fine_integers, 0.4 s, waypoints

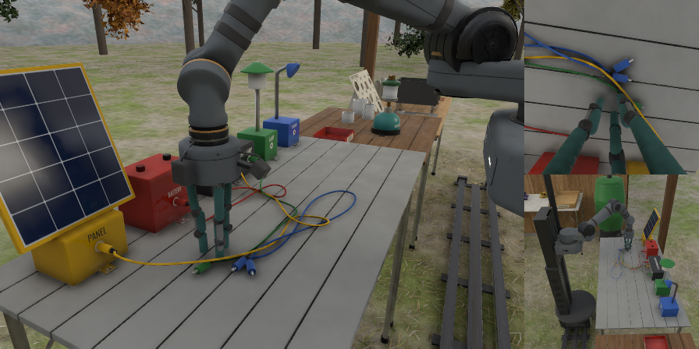R 559 186 823, -1 0 -100, -76 65 1, 30. Base. Camera 217 681 1195, 42 -83 -36, -89 -45 0
55875,18581,82304,13089,-28466,-28,3037,0,0,0

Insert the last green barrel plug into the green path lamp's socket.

55428,20370,81704,13375,-28422,-18,3036,5,25,2
